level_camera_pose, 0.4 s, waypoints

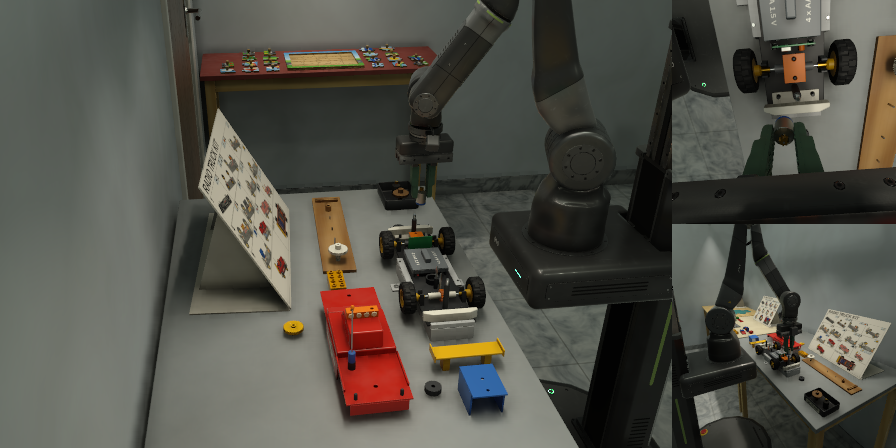R 181 638 1353, 0 100 1, -99 0 -13, 20. Base. Camera 776, 0 47 88, 100 0 0
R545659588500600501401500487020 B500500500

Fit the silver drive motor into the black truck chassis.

R547660550500600500401500487013
